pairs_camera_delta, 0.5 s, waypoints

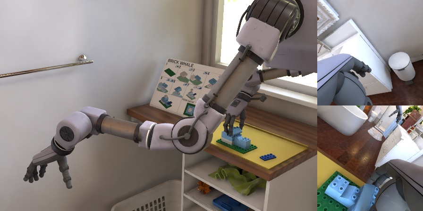R 343 110 1730, -1 94 33, -78 20 -59, 57, tips 14 10 125, 24 82 125, 5 82 125, -12 43 56, -28 40 51. L -317 225 1161, -1 94 34, 89 16 -43, 96, tips 15 12 123, 26 -105 124, 5 -106 125, -16 -106 122, -40 -102 103. Base. Camera 758, 1 -94 -34

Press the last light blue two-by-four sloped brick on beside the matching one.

R: position x=-2 y=+7 z=+1 rotation rx=+0.1 ry=+0.0 rz=+0.0 grip=-15 thumb thumb_x=+3 thumb_y=+34 thumb_z=-7 index index_x=-2 index_y=-18 index_z=-3 middle middle_x=+0 middle_y=-18 middle_z=-5 ring ring_x=+0 ring_y=-1 ring_z=+0 little little_x=+0 little_y=-1 little_z=+1 | L: position x=+0 y=+0 z=+0 | base forward=+0 left=+0 turn_left=+0.0
